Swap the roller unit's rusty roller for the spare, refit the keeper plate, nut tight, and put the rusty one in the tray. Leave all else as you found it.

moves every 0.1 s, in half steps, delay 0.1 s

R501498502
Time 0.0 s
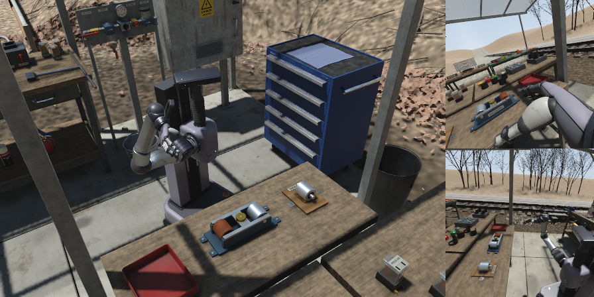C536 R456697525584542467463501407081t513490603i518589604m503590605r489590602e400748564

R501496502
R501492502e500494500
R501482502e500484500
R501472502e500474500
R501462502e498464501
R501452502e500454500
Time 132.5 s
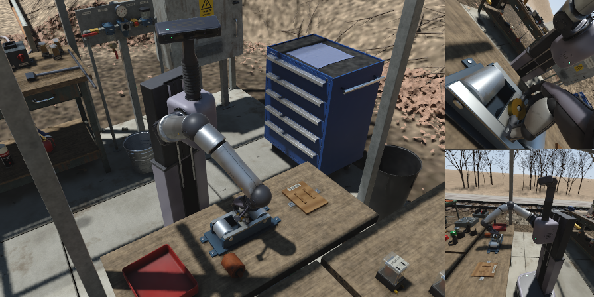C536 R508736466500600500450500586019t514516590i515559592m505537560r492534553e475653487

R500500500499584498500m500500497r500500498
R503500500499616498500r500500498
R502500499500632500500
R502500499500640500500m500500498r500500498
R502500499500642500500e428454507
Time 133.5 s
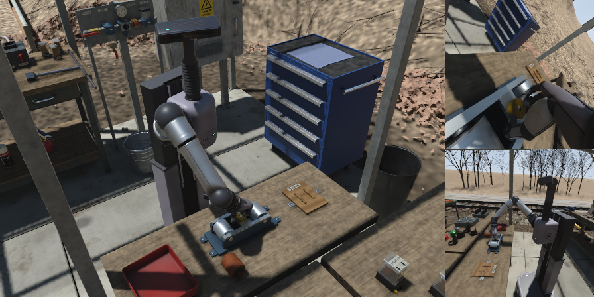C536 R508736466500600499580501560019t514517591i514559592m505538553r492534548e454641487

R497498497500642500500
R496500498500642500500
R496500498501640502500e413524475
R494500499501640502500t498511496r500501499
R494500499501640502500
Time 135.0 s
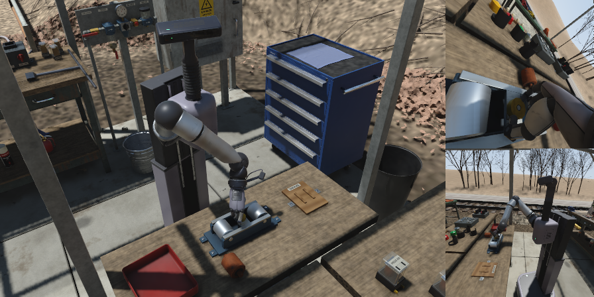C536 R507736465500600501486501401019t513517591i514559592m505538553r492536547e454641487

R496500501500514500500t500513495i503484493
R496500501500530500500t501520492i504478488r500500501
R496500501500544500500t501521491i505477487
R498500501500550500500t501523490
R498500501500552500500i503476486
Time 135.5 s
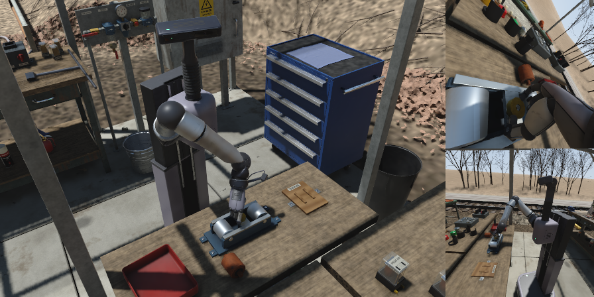C536 R507736466500600501474501403019t513517591i516559592m505538553r492536547e457641488

R496500501500554500500
R494500502500554500500
R494500502498552501500
R498498501500488500500
hold
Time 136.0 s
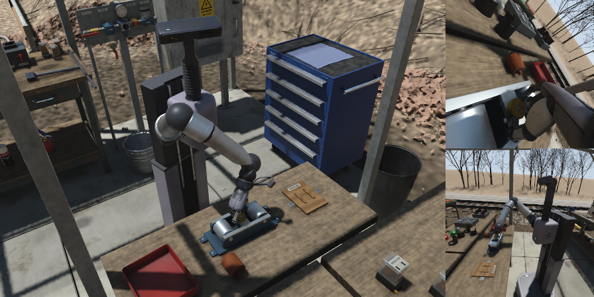C536 R507736466500600501442501419018t510517591i515559592m505538553r492536547e463644488

Rt506523490r500500499
hold
R503498500
R503498500499504498500
R504498499499520498500
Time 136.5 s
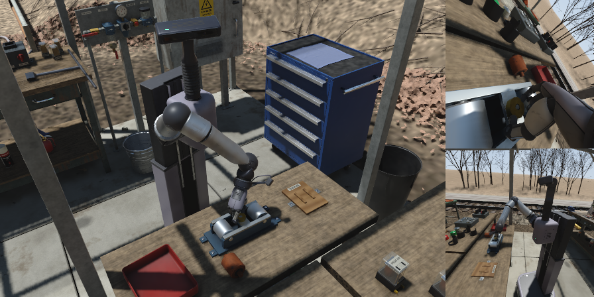C536 R507736466500600501452501412019t513517592i514558592m505538553r492536547e461643488

R504498499498536501500t502522490i504478488
R504498499498546501500
R504498499498550501500t504523489i504477487
R506498498497552500500
R504498499498548501500
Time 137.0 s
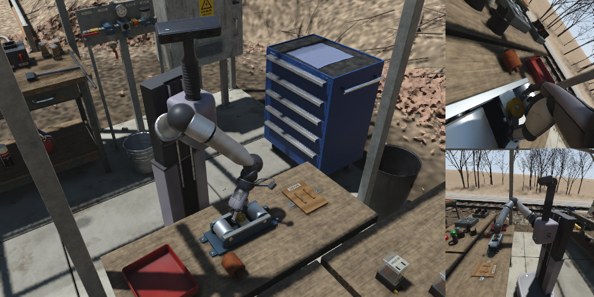C536 R507736466500600501435501424018t509517591i516558593m505538553r492536547e464644488

R503498500498534501500t510523489
R500498503500486500500
hold
Rt512522489
hold
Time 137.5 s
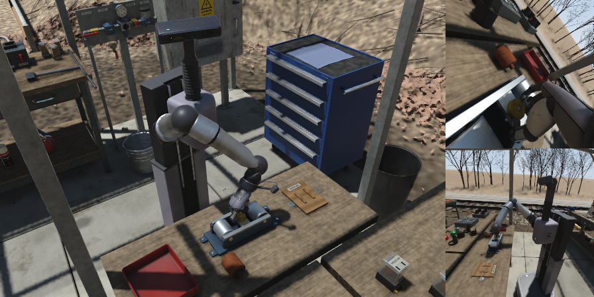C536 R507736466500600500427500432018t507518591i515559593m505538553r492536547e466645488

hold
Rt505512496i501487495
Rt499500500i500499500
R500496500t499498500i500501500
R500494500t500497500i500503500
R501478502500492500500t500496499i500504499
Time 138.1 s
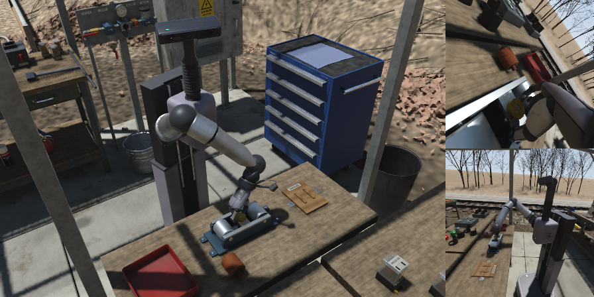C536 R507736466500600500430500429020t507516592i515560593m505538553r492536547e465645488

R501462502497476500500t501493499i499509499m500499502r500499502
R500450500494444499500t503490501i498509499m500499505r500498505
R498446494490414500500t504495501m500498506r500498506
R494456479488392502500t504499500m500499506r500499505
R491470464487382500500m500500504r500500504
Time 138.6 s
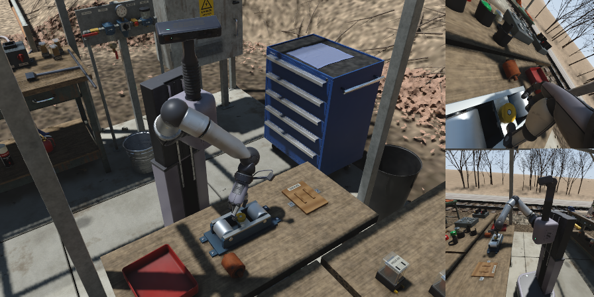C536 R507728465501600497454498411034t511507592i513570592m505536558r492534552e459640489

R490486449487378500500m500501503r500500503
R489494442487376500500
R486498439486374501500
R485498437484374503500
R487500433481376508500
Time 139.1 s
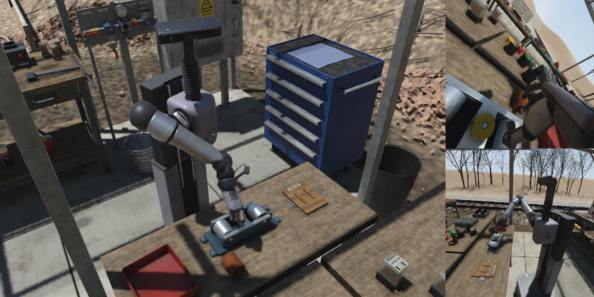C536 R505726453506599492534490407033t512508592i513571592m505537562r492534555e435640487

R486500429476378515500
R488500422470380520500
R487496420465380521500
R487494420465380521500
R485496425468380524500
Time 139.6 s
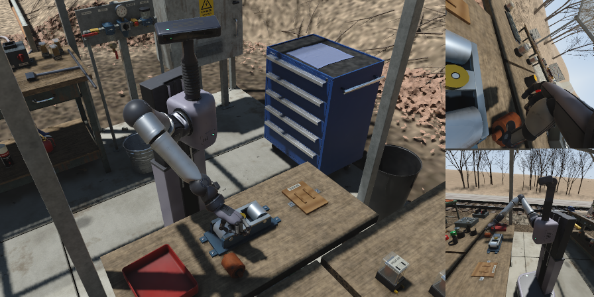C536 R502726438507598479592486464033t512508592i513571592m505537562r492534555e431639489

R483506431469382525500
R485514443471386524500
R488522460475404520500
R492524478481426515500
R497518493489456509500
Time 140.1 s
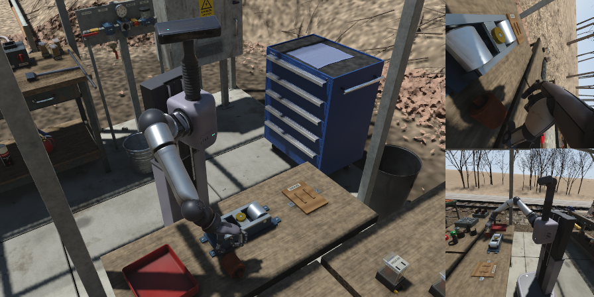C536 R500728425513593466592501539033t512508592i513571592m505537562r492534555e443645483

hold
R500502503498492501500
hold
hold
hold
hold
